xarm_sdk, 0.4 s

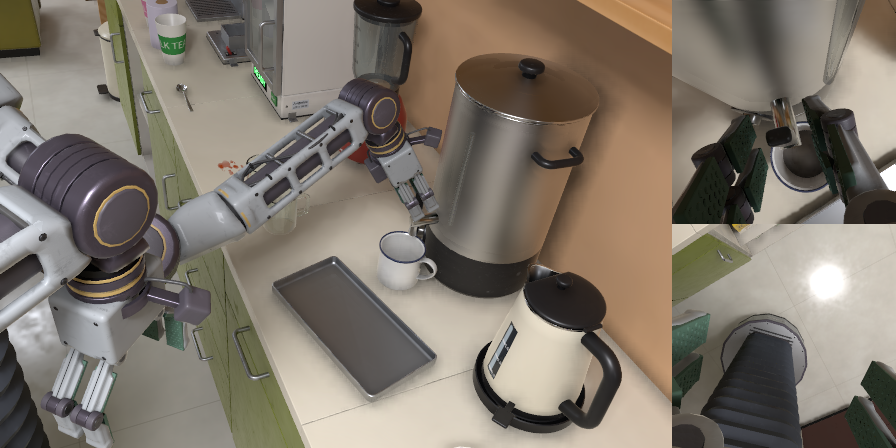R 508 13 342, 0 0 -100, 0 -100 0, 112. L 642 640 186, 38 33 -86, 65 -76 0, 42. Camera 797 -277 873, -24 73 -64, 93 37 8
right.set_servo_cartesian([508.2, 13.1, 342.4, 179.9, 0.1, 0.0])
right.set_gripper_position(849)
left.set_servo_cartesian([642.0, 640.5, 186.4, -180.0, -30.3, 40.6])
left.set_gripper_position(316)

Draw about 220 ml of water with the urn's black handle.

right.set_servo_cartesian([507.7, 12.2, 342.6, 179.9, 0.1, 0.0])
left.set_servo_cartesian([641.1, 639.0, 186.7, -180.0, -30.4, 40.6])
left.set_gripper_position(112)
